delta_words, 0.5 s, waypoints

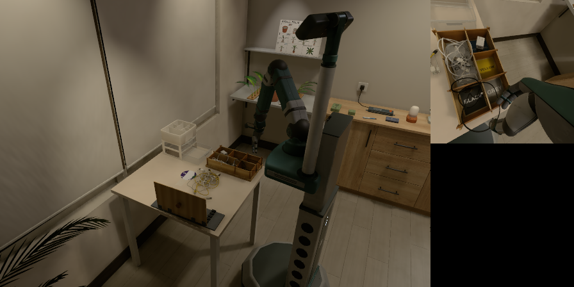R 254 988 1590, -3 81 -58, 3 58 81, 33, tips 15 23 124, 24 70 126, 6 71 125. Base. Camera 1151, 0 51 86, 100 0 0

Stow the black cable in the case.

R right 11 down 1 away 1 tipaway 5 ccw 21t500500500i500500500m500501500 B500500500
